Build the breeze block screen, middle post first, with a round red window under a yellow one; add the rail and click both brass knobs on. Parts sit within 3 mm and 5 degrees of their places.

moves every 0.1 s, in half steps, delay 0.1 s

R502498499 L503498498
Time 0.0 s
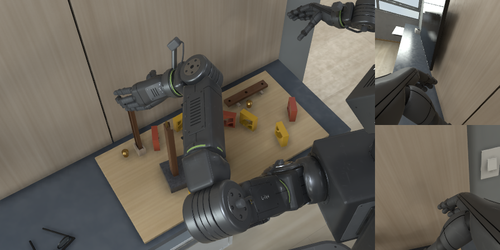C553 R563732505421560489487501599081t513490603i518589604m503590605r489590602l476588586e669737477 L456705432460558571582490556080t513510603i518411604m503410605r489410602l476412586e500688340

Lm500501500
Li498500500m500516499r500509501l500502501
Li497500500m500537488r500536496l502520506
Li496500500m501546468r502553473l505545497
Li497500500m502534464r502543457l506551473
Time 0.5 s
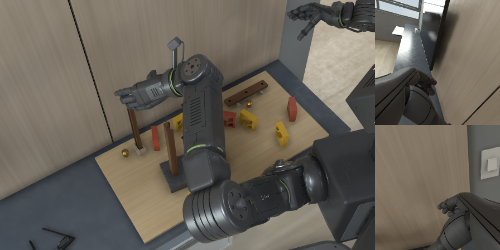C553 R563732505421560489487501599081t513490603i518589604m503590605r489590602l476588586e669737477 L456705432460558571582490556072t513510603i515411604m503439598r489436601l478426591e500688340

Lm501515474r502519463l503531461
Ll501509472
Lm500501494l500500487
Lr500499496l501500495
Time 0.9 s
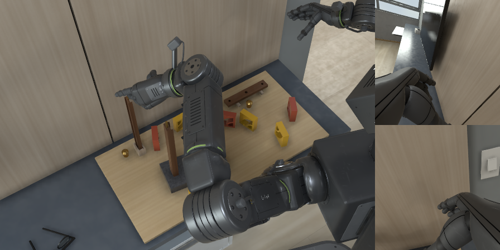C553 R563732505421560489487501599081t513490603i518589604m503590605r489590602l476588586e669737477 L456705432460558571582490556060t513511603i513411604m505463566r491467559l482467554e500688340

Rm500499500
Ri498500500m500484499r500491501l500498501 Lr500500498
Ri496500500m500463488r500464495l502480506 Lr500500499
Ri496500500m501453468r502447473l505455497
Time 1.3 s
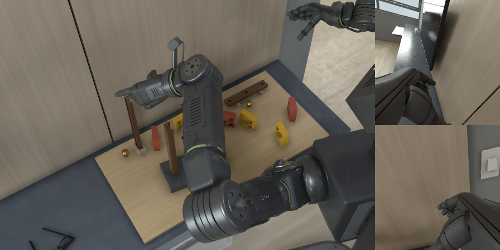C553 R563732505421560489487501599081t513490603i517589604m503579605r489583603l477586587e669737477 L456705432460558571582490556060t513511603i513411604m505464563r491466556l482468550e500688340

Ri497500500m502466463r502458456l506449473
Rr502481463l503469461
Rl501491472
Rm500499495l500500487
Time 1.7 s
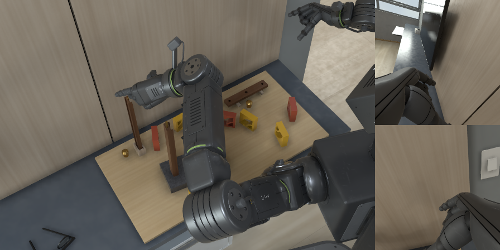C553 R563732505421560489487501599061t513490603i513589604m505537567r491533560l482532558e669737477 L456705432460558571582490556060t513511603i513411604m505464563r491466556l482468550e500688340

Rm500500496r500501496l501500495
Rr500501497 B498504504
B493514514
B487527528
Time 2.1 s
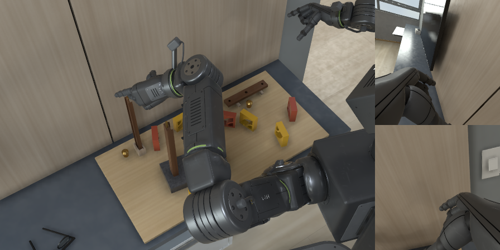C553 R561732505421560488486501599061t513489603i513589604m505537563r491534556l482532551e668737477 L456705431459558570582490556060t513511603i513411604m505464563r491466556l482468550e500688339

B480539541
R487496487 B475548550
L492502491 B471553555
B471554556
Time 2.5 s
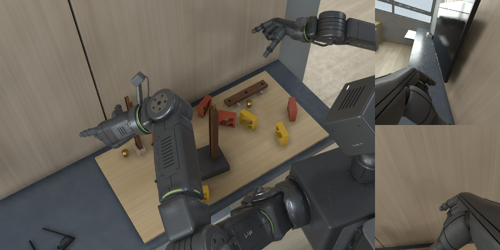C553 R536732490423560480476501597061t513489603i513589604m505537563r492534556l482532550e644737473 L438705405452558566576490565060t513511603i513411604m505464563r491466556l482468550e492688318

B472551554
B476544547
B482534537
L508496505 B489522523
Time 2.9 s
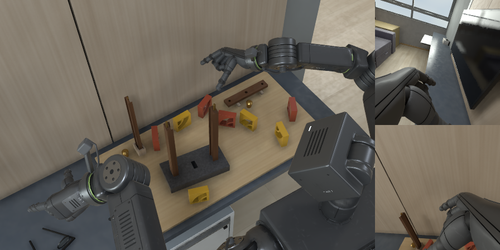C553 R498732459427561468460501592061t513489603i513589604m505537563r492534556l482532550e612737463 L416706359442558557564489576060t513511603i513411604m505464563r491466556l482468550e484688286

B496509510
hold
hold
hold
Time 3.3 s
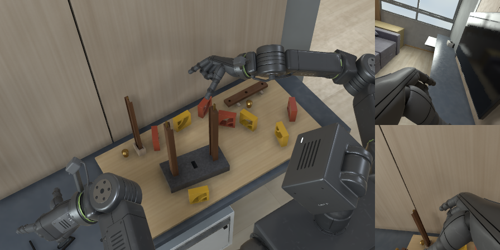C553 R493732455428560466458501591061t513489603i513589604m505537563r492534556l482532550e603737459 L414705352440558555562490578060t513511603i513411604m505464563r491466556l482468550e483687278

hold
hold
hold
hold
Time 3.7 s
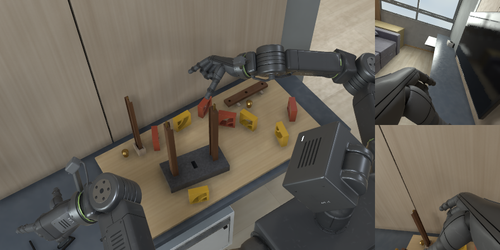C553 R493732454428561466458501591061t513489603i513589604m505537563r492534556l482532550e603737459 L413705351440558555562489578060t513511603i513411604m505464563r491466556l482468550e483688278

hold
R502498496498500501500
R498494482492496503500
R493490459483490506500e500494500
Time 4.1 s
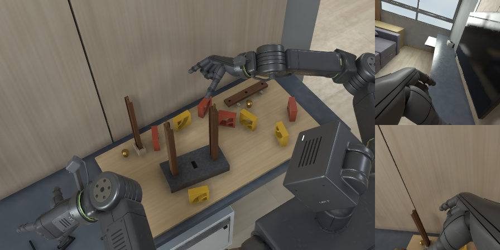C553 R493732454428560465458501591061t513489603i513589604m505537563r492534556l482532550e603737459 L414705352440558555562490578060t513511603i513411604m505464563r491466556l482468550e483688278

R487482432467482512500e497488499
R484472403452474517500e494482499
R485460378432470520500e493486500
R491444358413466521500e490482499
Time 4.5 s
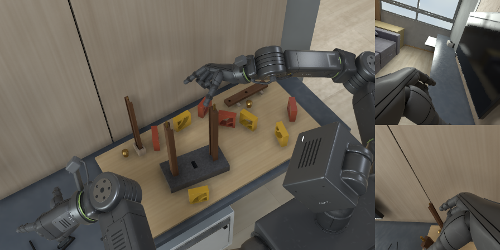C553 R491729444428550451450512586061t513489603i513589604m505537563r492534556l482532550e602735459 L414705352440558555562490578060t513511603i513411604m505464563r491466556l482468550e483688278

R498428346395464518500e489474498
R508410344377462513500e489472498
R517396358363464506500e488468496
R520384380349468498500e488468496
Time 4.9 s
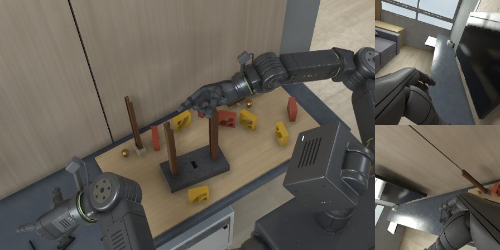C553 R490715416440498420431551550061t513489603i513589604m505537563r492534556l482532550e600731459 L414705352440558555562490578060t513511603i513411604m505464563r491466556l482468550e483688278

R517384413338476486500e485470495
R509392449331484474500e484468494
R497414485327490465500e486468493
R484444515326500456500e486468493
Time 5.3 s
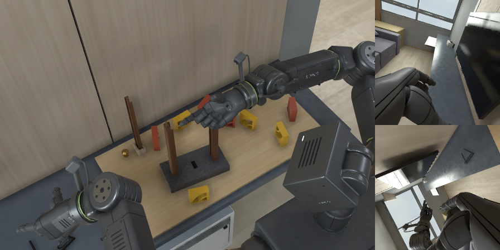C553 R492694402446435446434572480061t513489603i513589604m505537563r492534556l482532550e598725458 L414705352440558555562490578060t513511603i513411604m505464563r491466556l482468550e483688278

R473482539329510449500e485466491
R466524558338520441500
R469564566350530438500
R480594565364538438500
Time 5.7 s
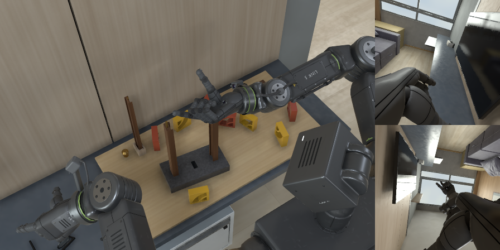C553 R486691411425437519448539424061t513489603i513589604m505537563r492534556l482532550e596719457 L414705352440558555562490578060t513511603i513411604m505464563r491466556l482468550e483688278

R495612558379546438500e492464488
R513622549395548442500e494464487
R526620540412548445500e496466486
R536610529430546450500e495472489
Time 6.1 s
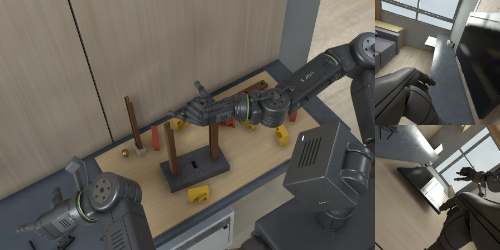C553 R485709422422487561438507422061t513489603i513589604m505537563r492534556l482532550e595714455 L414705352440558555562490578060t513511603i513411604m505464563r491466556l482468550e483688278

R540592522445542459500e496478491
R538570514460534469500e495482492
R529546508474524479500
R517524504487512487500
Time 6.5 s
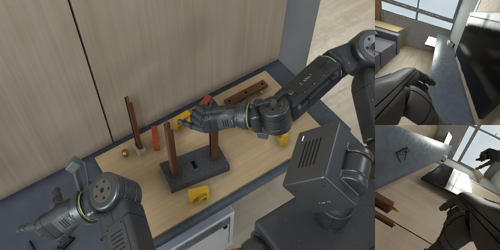C553 R491728427443532575420499440061t513489603i513589604m505537563r492534556l482532550e594710453 L414705352440558555562490578060t513511603i513411604m505464563r491466556l482468550e483688278

R510510501
R504502499498502497500
hold
hold
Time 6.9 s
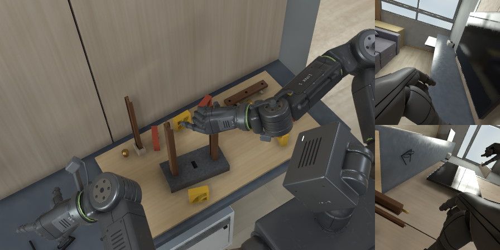C553 R493730427447538576418500443061t513489603i513589604m505537563r492534556l482532550e594709453 L414705352440558555562490578060t513511603i513411604m505464563r491466556l482468550e483688278

hold
hold
hold
R504498499
R506498498
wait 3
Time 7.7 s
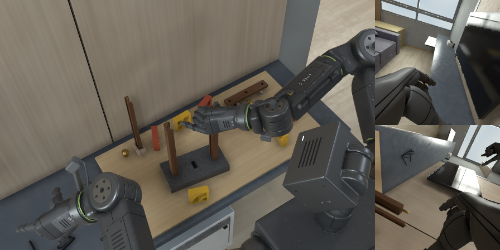C553 R493730427447538576418500443061t513489603i513589604m505537563r492534556l482532550e594709453 L414705352440558555562490578060t513511603i513411604m505464563r491466556l482468550e483688278

hold
L504502502505502497500
L504510509515504490500
L506522520530506480500e483520489
L509534535548510467500e476530485
L514540551566512455500e466542481
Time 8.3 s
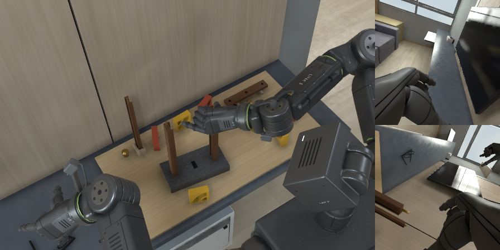C553 R493730427447538576418500443061t513489603i513589604m505537563r492534556l482532550e594709453 L414706353443557558562484577060t513511603i513411604m505464563r491466556l482468550e482689277

L523538568585516440500e454558477
L533526584602516426500e445572478
L543504599616516410500e436584482
L547476605628516395500e426594493
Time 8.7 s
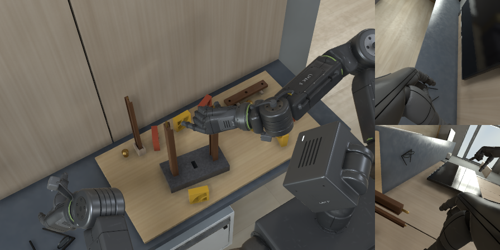C553 R493730427447538576418500443061t513489603i513589604m505537563r492534556l482532550e594709453 L417713365465538586554433552060t513511603i513411604m505464563r491466556l482468550e475698273

L545442606637514380500e418604503
L536408599642512362500e414608518
L517384584640512344500e409610536
L490374569633516327500e407608556
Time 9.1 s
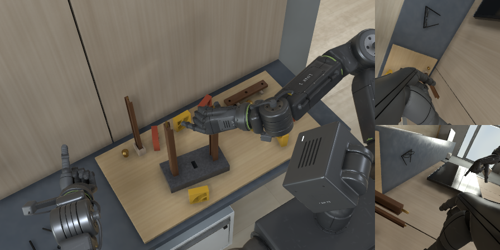C553 R493730427447538576418500443061t513489603i513589604m505537563r492534556l482532550e594709453 L425705383479482596496402481060t513511603i513411604m505464563r491466556l482468550e463713273

L460380559622520313500
L437402560605524303500
L425434575586530296500
L431472600565538293500
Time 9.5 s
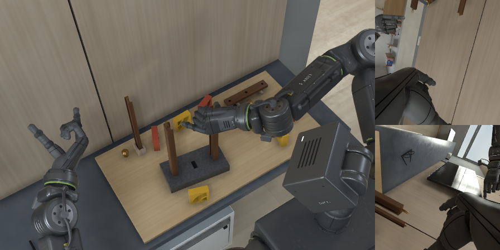C553 R493730427447538576418500443061t513489603i513589604m505537563r492534556l482532550e594709453 L419684393448456573424485437060t513511603i513411604m505464563r491466556l482468550e448730284

L453506629545544294500
L489532655523548301500
R504498499 L531558673499550312500
L572588677476548327500
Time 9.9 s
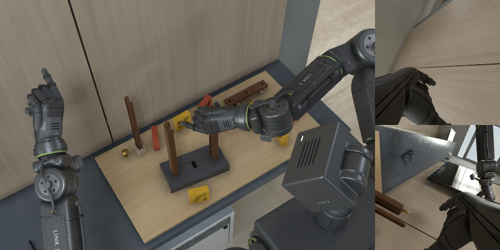C553 R493730427447538576418500443061t513489603i513589604m505537563r492534556l482532550e594709453 L408684412440506580459584464060t513511603i513411604m505464563r491466556l482468550e437738305

L603620669451538348500e487476637
L614652645427526373500e498460621
L610666607411516400500e506448601
L600660566406508425500e512442585
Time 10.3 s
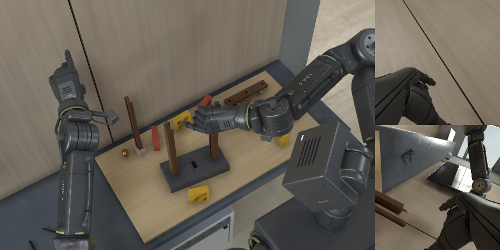C553 R493730427447538576418500443061t513489603i513589604m505537563r492534556l482532550e594708453 L420701438485553584525584452060t513511603i513411604m505464563r491466556l482468550e433735328

L586638530412504445500e515444571
L573610505422500460500e516452554
L557584492435500470500e515460545
L543558486451498480500e513468535
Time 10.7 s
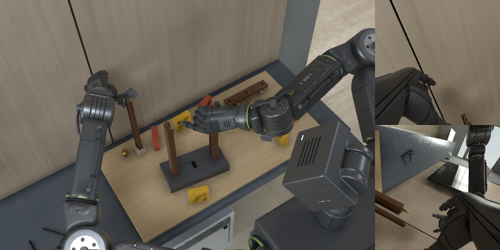C553 R493730427447538576418500443061t513489603i513589604m505537563r492534556l482532550e594708453 L437728449521586547549532419060t513511603i513411604m505464563r491466556l482468550e435726340

L529536486465498487500e511476524
L518520491480498494500
hold
hold
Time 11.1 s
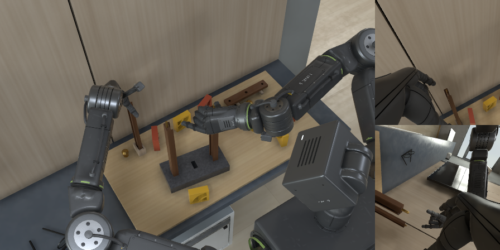C553 R493730427447538576418500443061t513489603i513589604m505537563r492534556l482532550e594708453 L445739446532592521552501415060t513511603i513411604m505464563r491466556l482468550e437721344

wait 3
L503496498
L505496497
hold
hold
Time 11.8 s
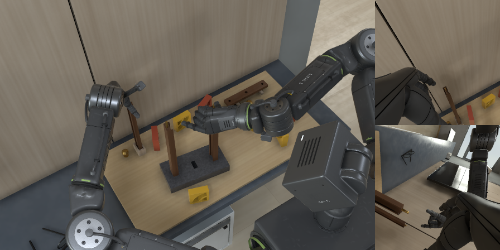C553 R493730427447538576418500443061t513489603i513589604m505537563r492534556l482532550e594708453 L445739446532593520552500415060t513511603i513411604m505464563r491466556l482468550e437721345

hold
R502526499t500502501i500498501 L490502521t500498501i500502501
R500554500t500507501i500493501 L476508544t500493501i500507501
R499590503t500512501i500489501 L460518571500502500500t500488501i500511501
R501608504t500512501i500488501 L456526583t500488501i500512501
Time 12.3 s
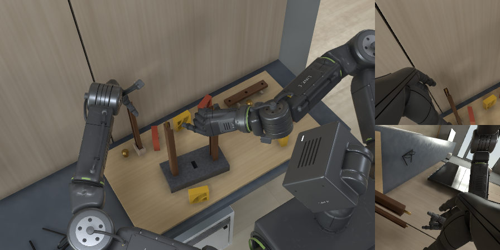C553 R493734427447538576418500443057t513491604i513586605m505537563r492534556l482532550e593711454 L443739448532593520552500415057t513509604i513414605m505464563r491466556l482468550e438721347

R499620503i500492499e478584521 L467538570i500508499
R501624502t500504499i500492499e480588518 L485544546t500496499i500509499
R502624499501500502500t500503498i500490499e484592515 L499532520t500497498i500503499
R502624499t500508499i500495500e489596512 L502516506t500493499i500504500
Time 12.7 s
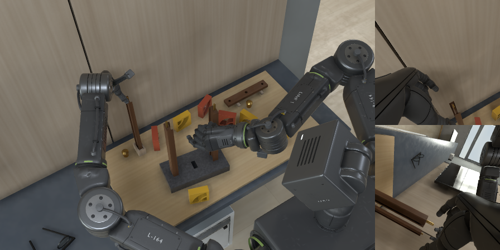C553 R493750428447538576418500443038t513504606i513573606m505537563r492534556l482532550e590724457 L437744459533593519551499414038t513496606i513427606m505464563r491466556l482468550e441724358

R500626500t500510500i500495500e489598505 L503504501t501487500i501515499m500500498r500500499l500500499e502504506
R499626503t500504500i500494500e493598500 Lt499500500i500502500m500500499r500500499l500499500e502500503
R498624504t501522496i502475494m500500498r500500498l500500498e499594498 Lt500496500i500502500
R499620506t500502500i500499500m501500500r501500500l500501500e500588493 Lt499502500i499494501r500500501
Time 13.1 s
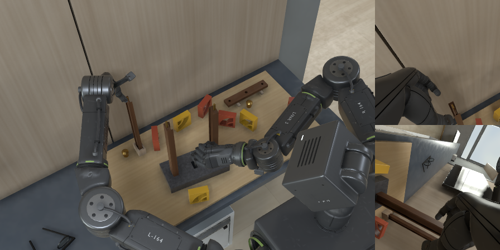C553 R492774428447537576418500443025t513512605i513564605m505537563r492534556l482532550e587740458 L437748461532593519551500414023t513487605i514439605m505464562r492466555l482467550e441725359

R498602508t500511498i501494499m500500499r500500499l500501500 Li499497500
R498580508t499493501i499512502m500500501r500500501l500500501 Ll500501500
R500548507i499507501
hold
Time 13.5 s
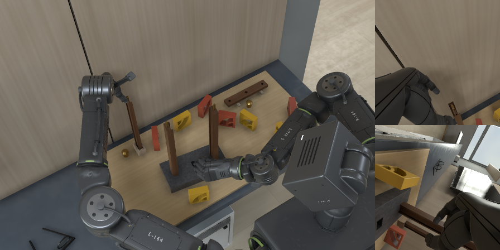C553 R491792430447537576418500443011t513522603i514555604m505537562r492534555l482533550e587753457 L437748461532593519551500414027t513489605i513433605m505464562r492466556l482467550e441724359

R501506502
hold
hold
hold
hold
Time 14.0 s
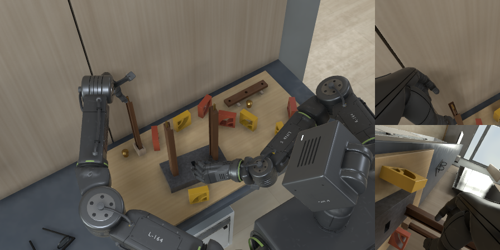C553 R491795430447537576418500443021t512516604i513562605m505536562r492534556l482533550e588756457 L437748461532593519551500414028t513489605i512433605m505464562r492466556l482468550e441724359

L512522504500502500500t500498500i500501500
L518546510t500497500i500503500
L522560512t500495500i500505500
L521554510500502500500t500495500i500505500
L516536506t500495500i500505500
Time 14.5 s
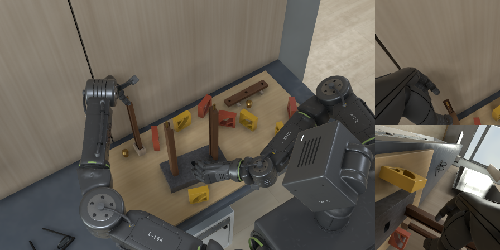C553 R491795430447537576418500443021t512516604i513562605m505536562r492534556l482533550e588755457 L439752462532593519551500414025t513487605i512434605m505464562r492466556l482468550e441727360

Lt500495500i500505500
Lt500495500i500505500
L503500498t500495500i500505500
Lt500495500i500505500
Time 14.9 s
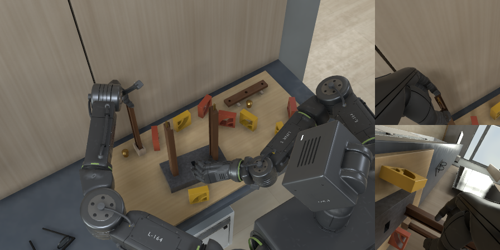C553 R491795430447537576418500443021t512516604i513562605m505536562r492534556l482533550e588755457 L441758463532593519550500414016t513481605i513440605m505464562r492466556l482468550e441729360

Lt500497499i500503499r500500499
Lt500492498i501508498m500500499r500500498l500499499
Lt501486496i502513496m500500497r500500497l501500498
L502488499t501485496i502514496l501500498
L502468499t501485496i502515496m500500497r500500497l501500498e506482506
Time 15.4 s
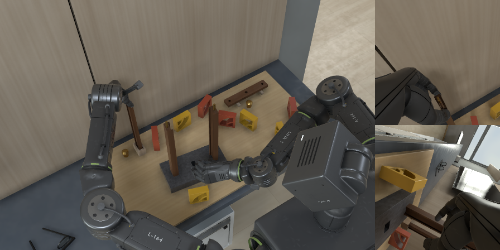C553 R491795430447537576418500443021t512516604i513562605m505536562r492534556l482533550e588755457 L441758463532593519550500413012t513478605i513443605m505464561r492466554l482467549e441729360

L503448498m500500497l501500498
L503436498r500500498l501500498
L513436491500502500500m500500497r500500498l500500498
L533438481500504500500
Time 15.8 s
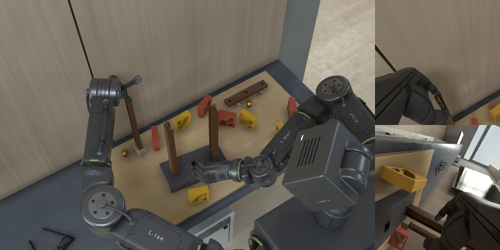C553 R491795430447537576418500443021t512516604i513562605m505536562r492534556l482533550e588755457 L441753463532593519550500413011t512478605i513443605m505464557r492467552l483467547e442726360

L554444470500506500500m500500498r500500498l500500498
L568446461500508500500
L578456459500510500500t502484496m500499498r500499498l500499499
L586468460500510500500e496478476
